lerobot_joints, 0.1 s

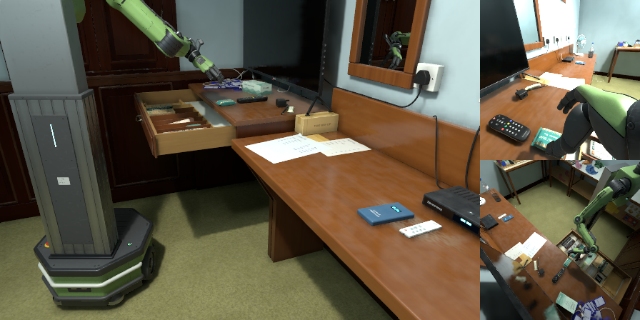R joints -5 45 92 -107 159, 329 -582 933, 28 -50 -82, -87 -49 0, 66, tips 15 6 124, 24 87 125, 6 87 125, -10 40 66. Torso joints 817. Base. Camera -1364 -697 1226, 92 0 -39, 0 -100 0
{"j1.pos": -4.6, "j2.pos": 45.3, "j3.pos": 92.2, "j4.pos": -106.9, "j5.pos": 158.6, "grip.pos": 69, "thumb_x.pos": 14.8, "thumb_y.pos": 6.4, "thumb_z.pos": 124.4, "index_x.pos": 23.5, "index_y.pos": 87.3, "index_z.pos": 125.5, "middle_x.pos": 6.3, "middle_y.pos": 87.5, "middle_z.pos": 125.4, "ring_x.pos": -10.1, "ring_y.pos": 40.1, "ring_z.pos": 65.9, "t1.pos": 817.2, "forward.pos": 0.0, "left.pos": 0.0, "turn_left.pos": 0.0}

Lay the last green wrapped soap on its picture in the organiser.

{"j1.pos": -4.6, "j2.pos": 45.3, "j3.pos": 92.2, "j4.pos": -106.8, "j5.pos": 158.6, "grip.pos": 69, "thumb_x.pos": 14.9, "thumb_y.pos": 6.8, "thumb_z.pos": 124.4, "index_x.pos": 23.5, "index_y.pos": 86.6, "index_z.pos": 125.5, "middle_x.pos": 6.3, "middle_y.pos": 87.7, "middle_z.pos": 125.4, "ring_x.pos": -10.2, "ring_y.pos": 40.1, "ring_z.pos": 66.0, "t1.pos": 817.2, "forward.pos": 15.8, "left.pos": -0.3, "turn_left.pos": -2.2}
